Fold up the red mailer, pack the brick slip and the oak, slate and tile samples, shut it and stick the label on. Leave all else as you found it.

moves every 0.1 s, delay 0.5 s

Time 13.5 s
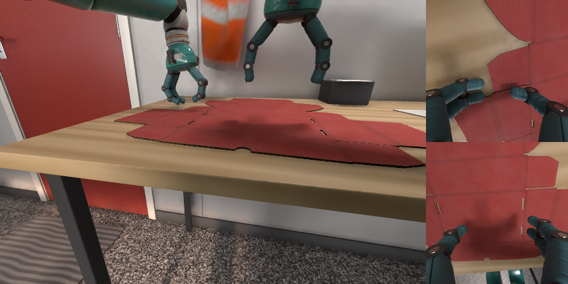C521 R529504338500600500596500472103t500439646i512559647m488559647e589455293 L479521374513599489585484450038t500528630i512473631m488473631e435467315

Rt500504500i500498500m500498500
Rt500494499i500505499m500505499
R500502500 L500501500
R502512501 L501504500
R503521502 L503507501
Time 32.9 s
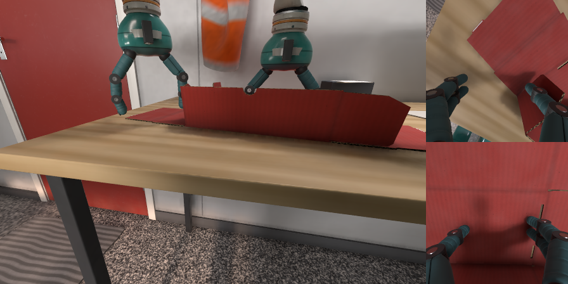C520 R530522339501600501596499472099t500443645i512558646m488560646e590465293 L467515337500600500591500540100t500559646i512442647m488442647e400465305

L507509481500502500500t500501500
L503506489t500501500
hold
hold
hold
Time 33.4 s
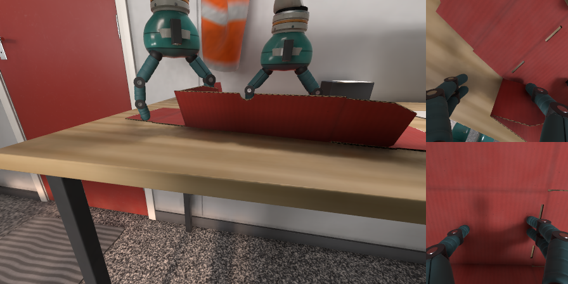C520 R530522339501600501596499472099t500443645i512558646m488560646e590465293 L481517329500600500594500534100t500559645i512442647m488442647e409467309

hold
L500499501500501500500
L500489502t500500501
R500509498 L501476502t500499501
R501499498 L501462503
R501485498 L503451504
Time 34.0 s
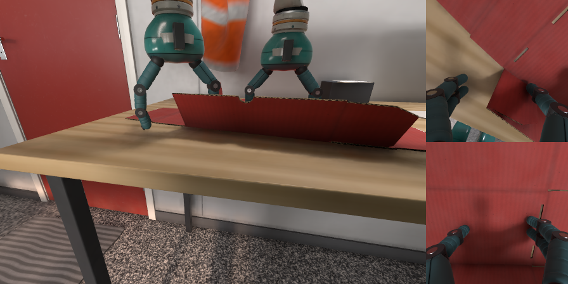C520 R530522339501600501596499472099t500443645i512558646m488560646e590465293 L482519324500600500594500533101t500560645i512442647m488442647e409468309

R501463499500500501500 L511453507500505500500e516468503
R502449496500498501500t500499500i500501500e501488499 L522461512500511500500e526467504
R511454484500492500500i500501500e514475490 L535478519500517500500e539481508
R522467472500485500500t500499500e529475481 L544497523500521501500
R530483463500481500500e537487475 L545512522501521501500
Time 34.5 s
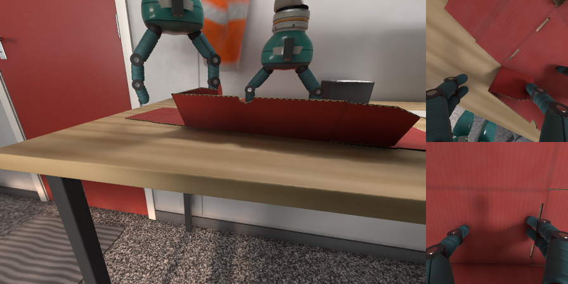C521 R530521339501600500596499472099t500442645i512558646m488558646e590464293 L482506325500600500595500532101t500559646i512442647m488442647e410463309

R534496456500478499500e542498470 L541523520501520500500
R535500455500476499500 L525537513501513499500
R535502455499476500500 L510549505
R534506456499477500500 L502545501
R531514459499479499500 L500532500500500500500
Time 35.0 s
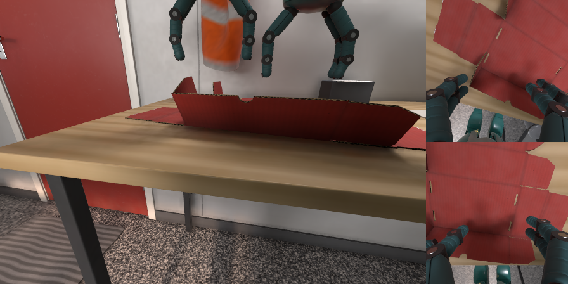C521 R537500330500600501599500488100t500441646i512558646m488558646e596454289 L499493334500600499600500505100t500559646i512442647m488442647e427451313

R521532472499485499500 L500517500
R510545487499493500500
R504543496499497500500
R501532499e502510500
R500516500e500503501
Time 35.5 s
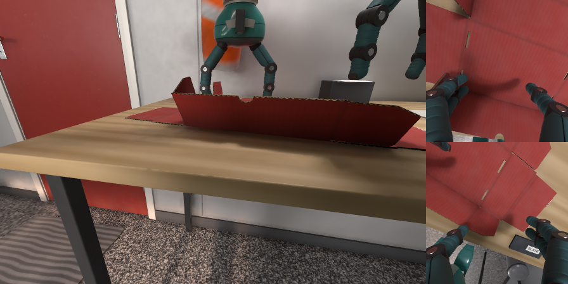C521 R556501306500600501595500531100t500441646i512558646m488558646e619453269 L508513339500600500599500490100t500559646i512442647m488442647e438461315

R500505500
hold
R500500500
L500502500
L499511498
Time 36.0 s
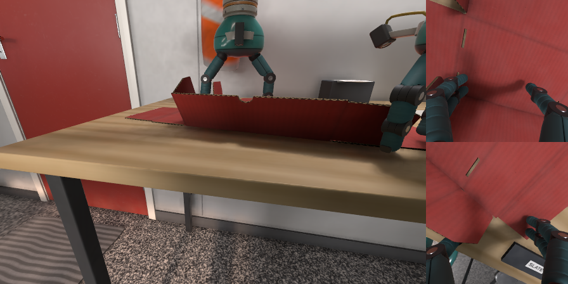C521 R560520300500600500591500541100t500441646i512558646m488558646e625459261 L508516339500600500599500489100t500559646i512442647m488442647e438464315

R501500501 L499520496
R505501508 L499519497
R509502516 L500512499
R511502522 L500511500
R512500526 L499513500i500501500
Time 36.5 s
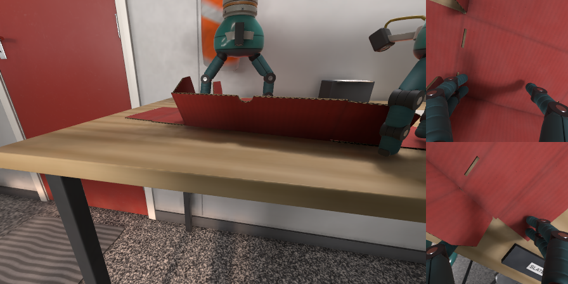C521 R561520300500600500591500541100t500441646i512558646m488558646e625459261 L508516339500600500599500490100t500559646i512442647m488442647e438464315

R508494527 Lm500502500
R502489527 Lt500500499i500502500
R495487527 Lm500503501
R489488525
R482491522 Li500503501
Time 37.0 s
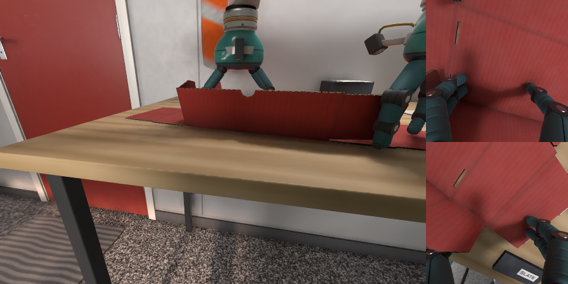C520 R564521307500600500591500541100t500441645i512558646m488558646e625460262 L508521338500600500599500489101t500559646i512441646m488440646e438467315

R477495519e481498522 Lt500500501m500504502
R474499514
R472502509 Lm500504502
R472507502 Li500503501m500505502
R473510497t500499500 Lt500499501i500504502
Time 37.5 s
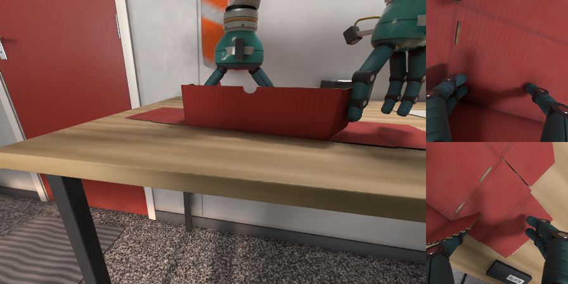C520 R562515321500600500591500541100t500441646i512558646m488558646e619461270 L508521338499600500599501489102t500559645i512441646m488440646e438467315

R477511493
R482511491 Lm500505502
R491507494 Li500504501
R497503498t500497499
Lt500497501i500503501m500504501
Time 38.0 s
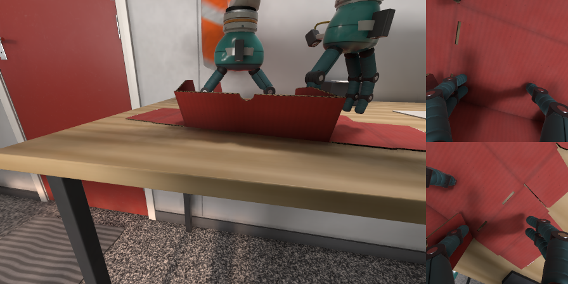C520 R548516325501600500591500541099t500442646i512558646m488558646e609462281 L508522338499600500599501489102t500560645i512441646m488441646e438467315

Rt500495499 Lt500494501i500505501m500506501
Rt500494499 Lt500491501i500507501m500507501
R500500501t500501500i500495500m500495500
R500490502t500509500i500487500m500487500 Li500507501
R501476503500500500500t500510500m500487500 Lt500492501
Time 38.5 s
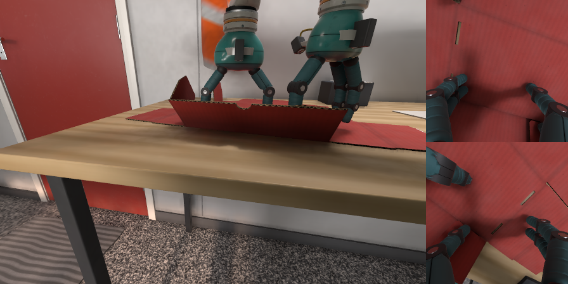C520 R542519322500600500591500541097t500444646i512558646m488558646e606464283 L508521338499600500599501489101t500559646i512441647m488441647e438467315

R505461504500501501500t500508500i500488495m500487494 Lt500493501i500506501m500507501
R511454507500503501500t500505499i500488489m500487488 Lt500494501
R527472513499509503500t500504497i500487485m500487485 Li500505501m500506501
R543495520498516505500t500506493i500489489m500489490 Lt500495500m500505501
R548515525497520506500t500508490i500496495m500497496e521505481 Lt500496500i500504501
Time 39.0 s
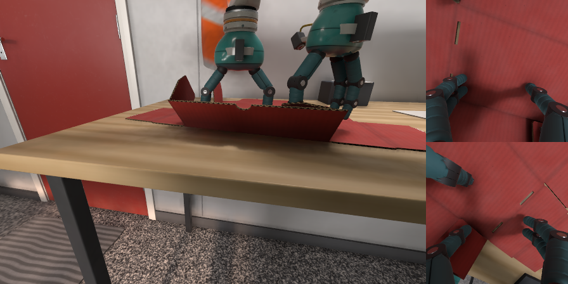C520 R541516322500600500591500541084t500449645i512550646m488550646e606464283 L508521338499600500599501489101t500559646i512441647m488440646e438467315

R542525529498520506500t500512487i500497498m500497499 Lt500497500i500503501m500504501
R534532534498520506500t500510491i500497500 Lt500498501m500504501
R525534537499518505500t500506497i500499500m500499500 Lt500499501i500503501m500503501
R518531532499515503500t500500505i500495499m500495499
R512523523499511502500t500493504i500499500m500499500 Lt500499500i500502501
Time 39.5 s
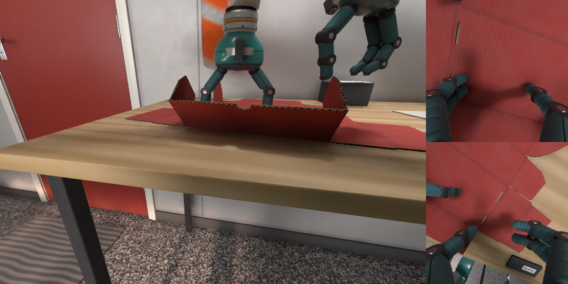C520 R555503329494600499597506524054t500459640i512530631m488529631e611458279 L508522338499600501599501489101t500558645i512441646m488440646e438467315

R506512512t500499498
R501504504501501500500t500502495
Rt500504496
hold
Rt500502500
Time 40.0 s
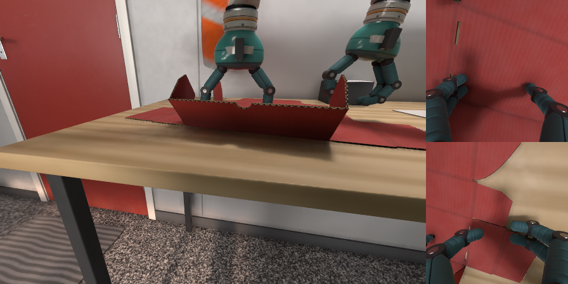C520 R570518346484599499598516491040t500469633i512527630m488526630e612464278 L508521338500600500599500489101t500558646i512441646m488440646e438467315

hold
R500501502 Lt500500501
hold
R500501502
Lt500499500
Lt500498500i500503501
Lm500504501
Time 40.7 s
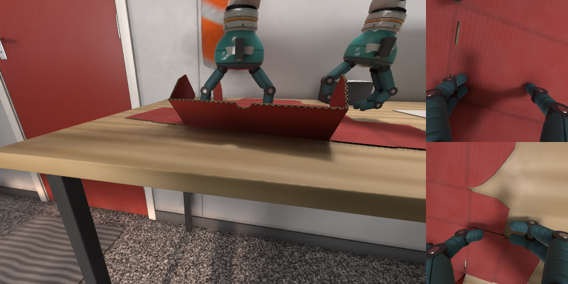C520 R571520347484599500598516488039t500471630i512527631m488527631e611466279 L508521338499600501599501489101t500558645i512441646m488440646e438467315

R500504501
R500508501 Lm500503501
R500511501 Lt500499501i500502501
R499512502
R499510502
R500507501
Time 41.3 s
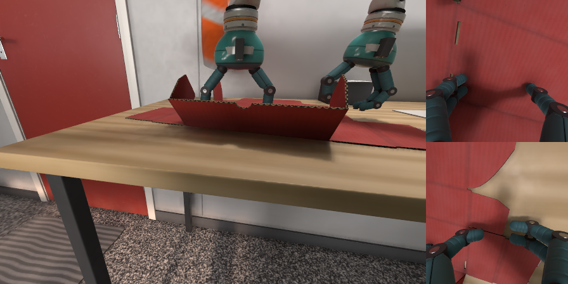C520 R571520348484599500598516488038t500472630i512527631m488527631e611466279 L508521338499600501599501489101t500559645i512441646m488440646e438467315

Lt500498500i500503501
Lm500504501
hold
hold
R500503501 Lm500503501
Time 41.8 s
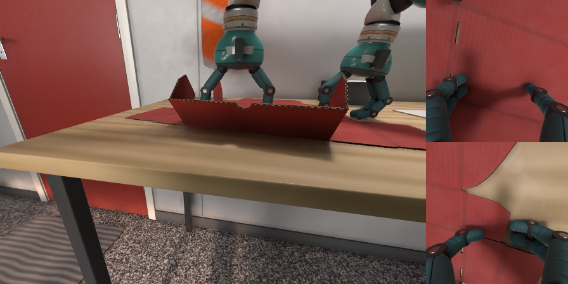C520 R571525348484599500598516488038t500472630i512527631m488527631e611468280 L508521338500600500599500489101t500558646i512441646m488440646e438467315

R500504501 Lt500499501i500502501
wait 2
R497503502
R495503503 Lt500498500i500503500
R494503504 Li500503501m500504501
R494503503
R495503503m500501501 Li500503501
R496503503i500498501 Lt500499501m500503501
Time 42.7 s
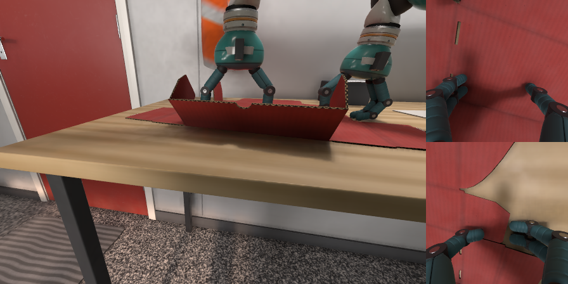C520 R571526348484599500598516488038t500472630i512527630m488526630e611469279 L508521338500600501599501489101t500558646i512441646m488440646e438467315

Ri500497501 Li500502501
Ri500496501
R497503502501500501500i500495501
R498503502507499498500m500500499 Lt500499500
R498503502513499495500i500494500 Li500503501
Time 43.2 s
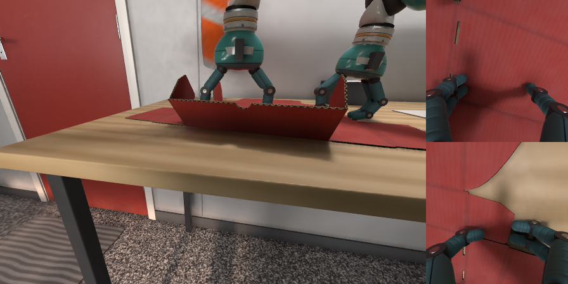C520 R569526349484599500598515488040t500472630i512530630m488527631e610469281 L508521338499600501599501489101t500558645i512441646m488440646e438467315

R497502501517499494500i500494500 L499513500
R497501501518499494500i500493499
R498501502517499494500
R498501502516501495500i500492498m500501502 Li500502501
R497500504511507500500i500492497
R497500505506513505500
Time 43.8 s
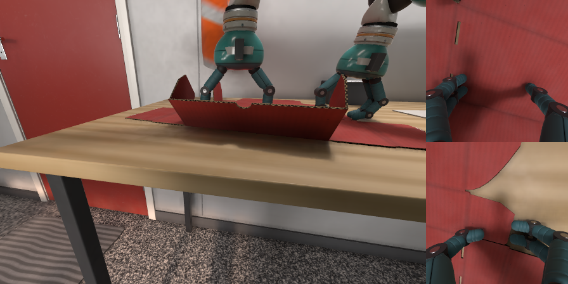C520 R569526349489599510599512489040t500472630i512530632m488527630e613468278 L508521338499600501599501490101t500558645i512441646m488440646e438467315

R497500506503516507500i500493497
R498501506503517507500
R498501505503517507500i500494497 Li500503501
R499500505503516508500i500495498
R499498504504514511500i500496498
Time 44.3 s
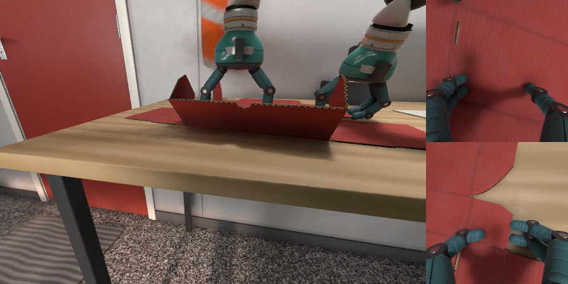C520 R569525350499592538599507487039t500472630i512528632m488527630e619467271 L508521338499600501599501490101t500558645i512440646m488440646e438467315

R500495503504511513500i500497499m500499501
R499491502502505514500i500498500
R498489502499499514500i500499500m500498500
R498489502494496513500i500500499
R497490502491495510500i500501500m500498499
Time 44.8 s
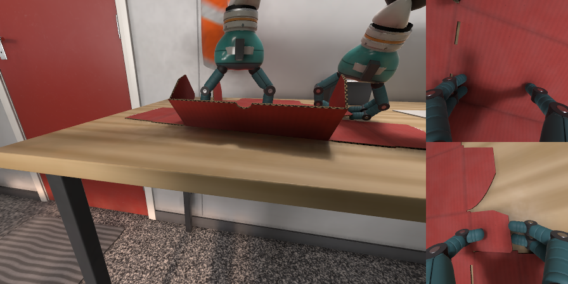C520 R570524352500590544588520457038t500472630i512525630m488528631e620469270 L508521338499600501599501490101t500558645i512440646m488440646e438467315

R497494502494496506500i500502501
R499498501i500503502
Rm500498499
Rm500498499
R499500501499499499500t500497500i500505500m500502498
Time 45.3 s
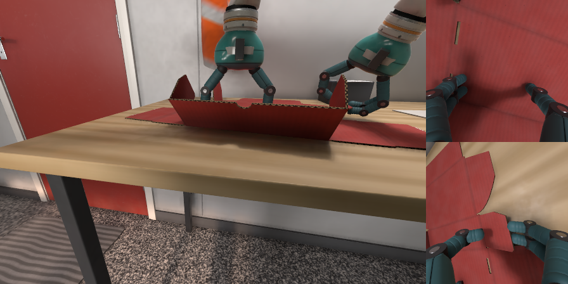C520 R569519352481588543577540451037t500472630i512523629m488528632e623468266 L508521338499600501599501490101t500558645i512440646m488440646e438467315

R493497503495494498500
R486493505491488497500t500497500m500503499
R481490506488484496500m500502499
R478490507488483496500
R475493508491489495500
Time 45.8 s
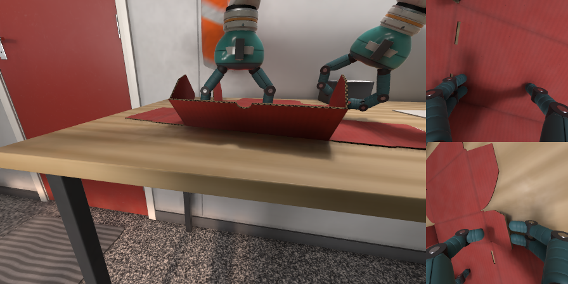C520 R568517352475589538577542451038t500472630i512526631m488527631e622468266 L508521338499600501599501490101t500558645i512440646m488440646e438467315

R474498510494496494500i500499500
R475503511496499493500m500499500
R475507511498500493500
R476510510499501495500m500499501
R478512510499501497500
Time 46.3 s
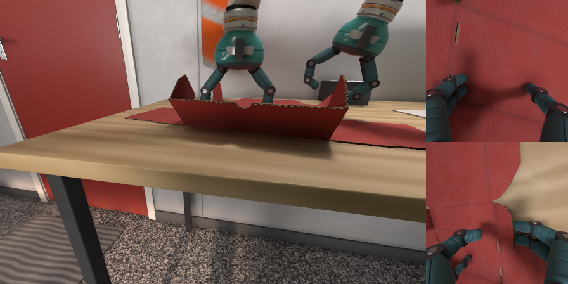C520 R560513354474595517588530464046t500468630i512531631m488531630e612467279 L508521338499600501599501490101t500558645i512440646m488440646e438467315

R480516509499500498500
R482518509
R486519507
R490517505
R495511503m500499500
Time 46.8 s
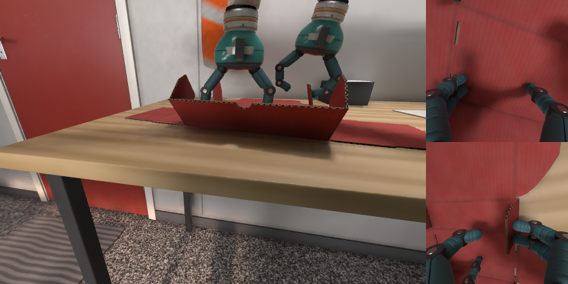C520 R547514358485598510592518466046t500468630i512531631m488531630e596466290 L508521338499600501599501490101t500558645i512440646m488440646e438467315

R498505502
Rm500499501
Rm500499502
R500503501t500506500i500496500m500496501
R503497500i500495500
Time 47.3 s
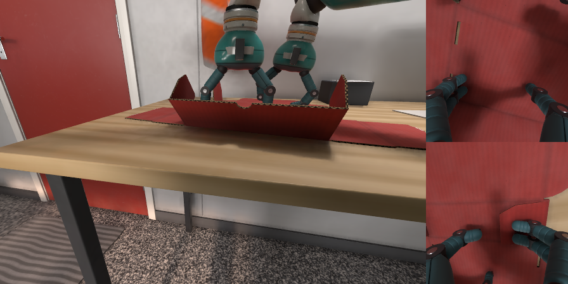C520 R538523362487599509593515466045t500468630i512530631m488531630e588470294 L508521338499600501599501490101t500558645i512440646m488440646e438467315

R507490498t500505500i500495500m500496501
R513485496t500503500i500495500m500495500
R517485494499500500500t500502500i500495500m500495500
R520489494497500500500t500502500i500495500m500495500
R521495493493500499500t500502499i500495500m500495500
R522501493488500497500t500503499i500495500m500495500
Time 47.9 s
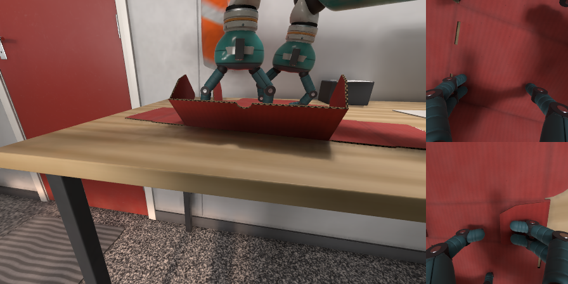C520 R539522362487599509593515466037t500473630i512527630m488528630e588470294 L508521338499600500599501490101t500558645i512440646m488440646e438467315

R522504494485499497500t500503500i500495500m500495500
R520505494485499497500t500504500i500495500m500495500
R516505495487499497500t500504500i500495500m500495500
R509504497492499498500t500504500i500495500m500495500
R503502500t500504500i500495500m500495500
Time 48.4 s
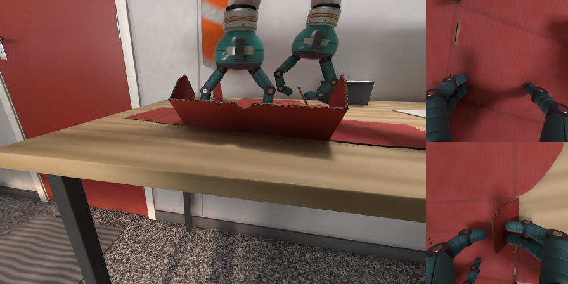C520 R549516358488599502593512465027t500476629i512519630m488520630e594466292 L508521338499600501599501490101t500558645i512440646m488440646e438467315

Rt500504500i500495500m500495500
Rt500504500i500495500m500495500
Rt500504500i500495500m500495500
Rt500505500i500496500m500495500
Rt500505500i500497500m500496500
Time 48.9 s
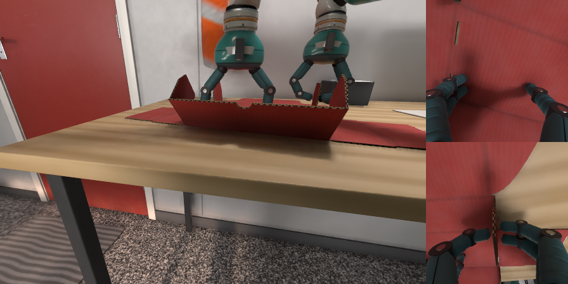C520 R557518354492598481594500465014t500482629i512512630m488513630e587466295 L508521338499600501599501490101t500558645i512440646m488440646e438467315

Rt500502500i500499500
Rt500504497i500496498m500497498
Rt500509493i500492495m500493495
Rt500513490i500489492m500490492
Rt500512492m500490494
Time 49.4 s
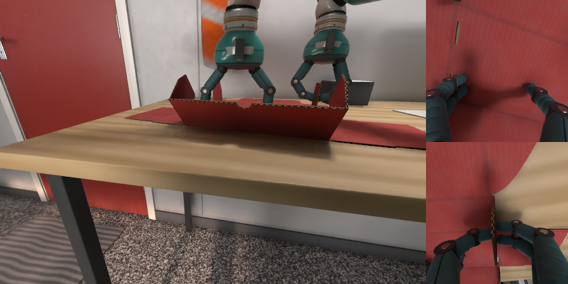C520 R557518354493598481594500465001t500488630i512506631m488506631e587466295 L508521338499600501599501490101t500558645i512440646m488440646e438467315

Rt500512492i500488493m500489494
hold
R499500501
R498498499502501499500
R497496497505501498500
R496494494509500497500
R494493490511500496500
R493494487512500496500
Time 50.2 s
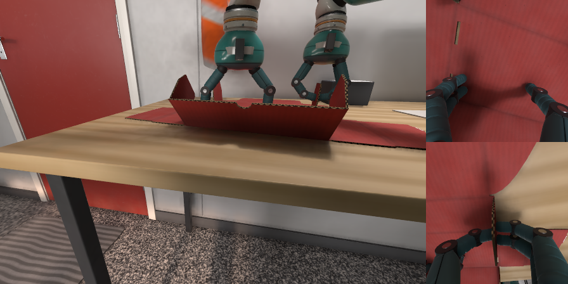C520 R557518354493598481594500465000t500490629i512505630m488505630e587466295 L508521338499600501599501490101t500558645i512440646m488440646e438467315

R493495487512500496500
R492497486512499496500 Lt500498501m500504501
R491499486512499496500 L498513502i500504501m500505501
R490501486512499496500 Lt500497501
R490505485511499496500 Lt500496501i500505501m500507501
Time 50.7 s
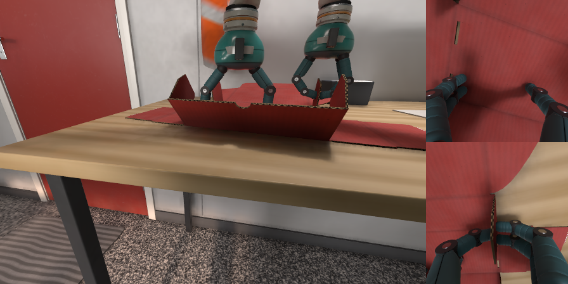C520 R556516351499600495593499464000t500490630i512505631m488504631e595464291 L508521338499600500599501489101t500558645i512440646m488440646e438467315

R490508485511499496500 Li500506501
R491512486510498496500e507499494
R491515487510498496500e505502496 Li500505501
R492517488510499496500
R493518491507498497500 Lt500497500i500504501m500505501
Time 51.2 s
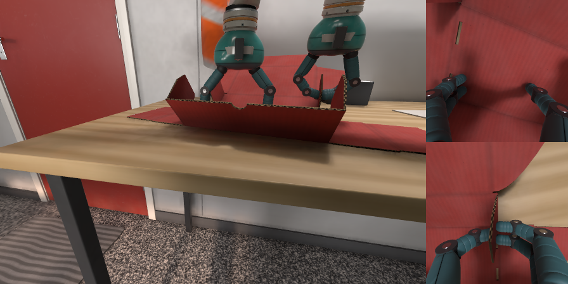C520 R554515345509598520593499463000t500489630i512506630m488504631e605463284 L508521338500600500599500489102t500558645i512440646m488439646e437467315

R495515495505498498500 L499510502
R497513498 L499495502
L499481502t500498501i500503501m500504501
Ri500489494 L500480502t500502500i500500501m500500501
R500508500 L500492500i500499500m500499500
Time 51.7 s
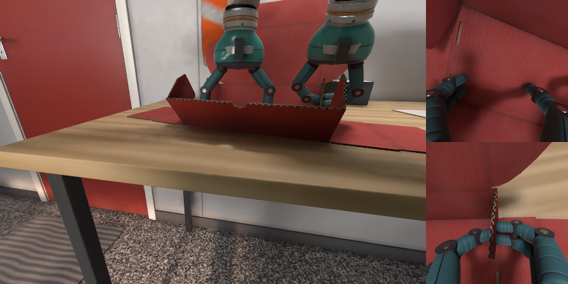C520 R551517339517590541593500463000t500490629i512506630m488504631e609463281 L508521338500600500599500489102t500559645i512440646m488439646e438467315

L500499501
hold
hold
R500500501500500500500
hold
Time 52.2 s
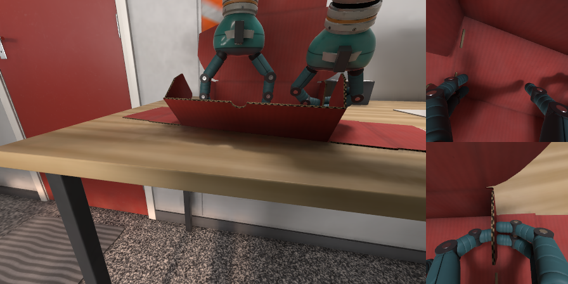C520 R551519338517588545593500464000t500490628i512505630m488505631e609464281 L508515338500600500599500489099t500558645i512442647m488442647e437464315

hold
hold
hold
R501509499499500500500
R502514498498499500500 L499501500
R502514498
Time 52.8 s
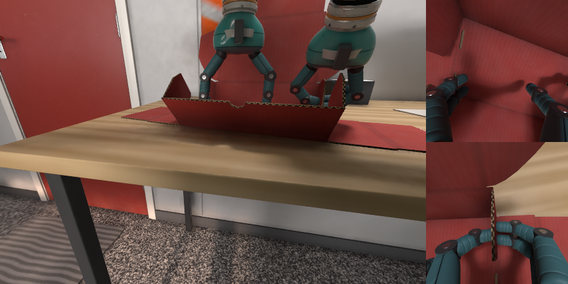C521 R550518338517588545593501464000t500490628i512505630m488505631e609463281 L508515338500600500599500489100t500559645i512442647m488442646e437464315

hold
hold
hold
R502511500
R502513499
R501515498
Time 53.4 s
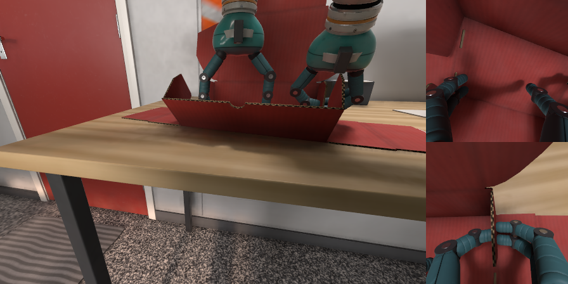C520 R550519337516588545594501465000t500490628i512505629m488505631e610464281 L508515338500600500599500489100t500559645i512442647m488442646e437464315

R501514498
R502512499
hold
Rt500512494i500489495m500488492
hold
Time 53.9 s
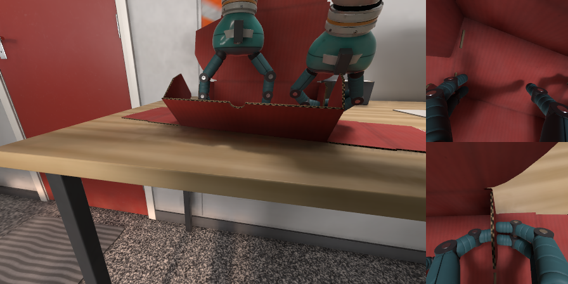C520 R550520337516588545594501465000t500490628i512505629m488505631e610465280 L508515338500600500599500489100t500559645i512442647m488442646e437464315

Lt500494500i500504500m500505500
L500497500t500487500i500512500m500512500
L499492499i500512500m500513500
L498486498500501500500t500492500i500512496m500512495
L496482497500502499500t500496500i500512490m500512489
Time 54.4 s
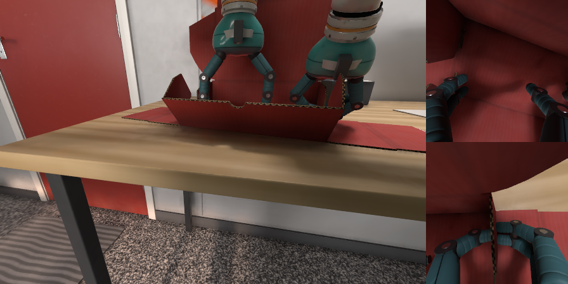C520 R550521336516588545594501465000t500490628i512505629m488505631e610465280 L508515338500600500599500489100t500559645i512442647m488442646e437464315

L494481495501504496500t500496498i500514485m500513485
L493482494501505494500t500494494m500504493
L491483493501507491500t500492490i500503493m500504494
L489484492501509488500t500489487i500501498
L488485492502510487500t500488494i500503498m500505497
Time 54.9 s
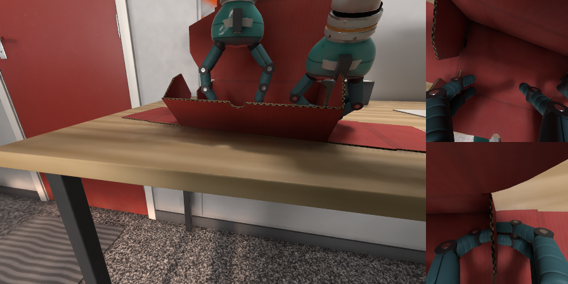C520 R550522336516588545594500465000t500490628i512505629m488505631e610465280 L507510337501600500599499488072t500547645i512457644m488458644e437462315

Rm500488490 L488486492503510486500t500503501i500501500m500501499
L486488491504510486500t500502499
L484490492504509487500t500500496
L483495496503507489500t500495497i500503499m500503499
L482501500501505493500t500490498i500508498m500508498
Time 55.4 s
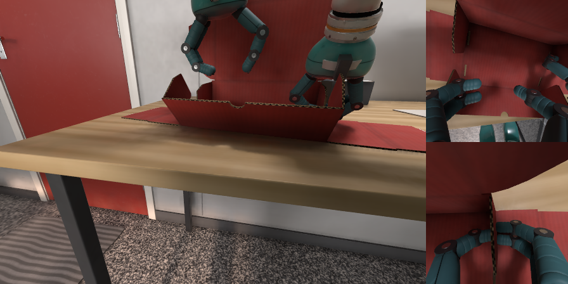C520 R550522336516588545594501465000t500490628i512505629m488505631e610465280 L502500333517598502596484476047t500534633i512469630m488469631e424460313

L485504502500502497500t500501500i500500501m500500501
L490506502t500502499i500497501m500497501
L495509502500500500500t500504499i500495501
L499512502
L502511504
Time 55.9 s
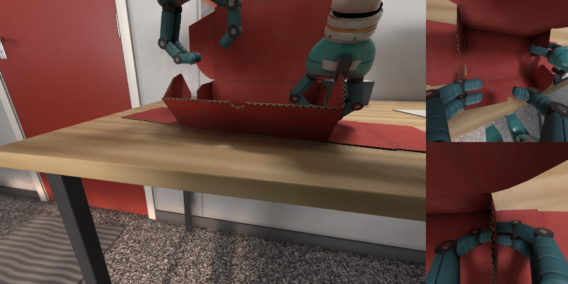C520 R550522336516588545594501465000t500490628i512505629m488505630e610465280 L494495329540591504584465459042t500531631i512471630m488471630e404463307

L503509507
Rt500511495 L504507510
L505507511m500497502
L505507512
L505507511m500495503
